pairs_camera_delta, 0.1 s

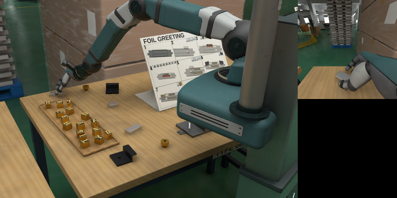R -395 -42 1402, -65 74 18, -23 -42 88, 22, tips 15 21 124, 15 72 126, 6 44 74. Base. Camera 1450, 1 -90 -43

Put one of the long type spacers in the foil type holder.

position x=+0 y=+9 z=+4 grip=-5 thumb thumb_x=+0 thumb_y=+5 thumb_z=+0 index index_x=+0 index_y=-5 index_z=+0 middle middle_x=+0 middle_y=+0 middle_z=+0 | base forward=+0 left=+0 turn_left=+0.0
